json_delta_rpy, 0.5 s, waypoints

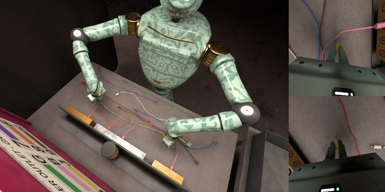R 445 -299 39, -5 -25 -97, -97 23 -1, 11. L 461 272 39, 10 23 -97, 92 -39 -1, 11. Base. Camera 692 181 842, -47 -23 -85, -50 86 4

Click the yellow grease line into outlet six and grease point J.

{"right": {"position": {"x": 8.2, "y": 5.6, "z": 42.1}, "rotation": {"roll": 0.0, "pitch": 0.0, "yaw": 20.5}, "grip": 0.00}, "left": {"position": {"x": -0.4, "y": -31.4, "z": 60.3}, "rotation": {"roll": -0.6, "pitch": 0.3, "yaw": -15.6}, "grip": 0.00}, "base": {"forward": -0.1, "left": 0.0, "turn_left": 0.0}}
